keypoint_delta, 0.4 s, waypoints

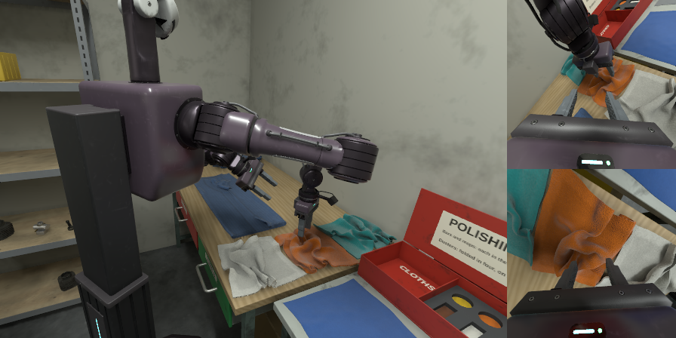R 201 525 819, -1 100 0, -55 0 -84, 53. L 72 390 854, 78 62 2, -38 51 -78, 53. Base. Camera 1441, 1 34 94, 100 -3 0

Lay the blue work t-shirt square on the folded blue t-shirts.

R500499500 L508521454476494440493528448 B500500500
